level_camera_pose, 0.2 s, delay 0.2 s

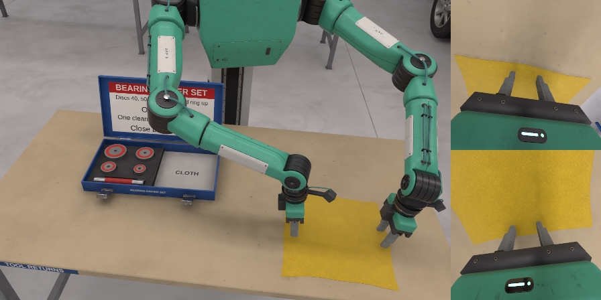R 227 846 671, 14 99 -2, -14 0 -99, 45. L 480 851 644, -14 99 2, -12 0 -99, 46. Base. Camera 876, 2 65 76, 100 -3 0
R557711418514599498486500401045 L620713411486599502488500401046 B500500500

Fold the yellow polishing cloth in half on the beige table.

R555715419513599498485500401045 L620716411486599502486500401046
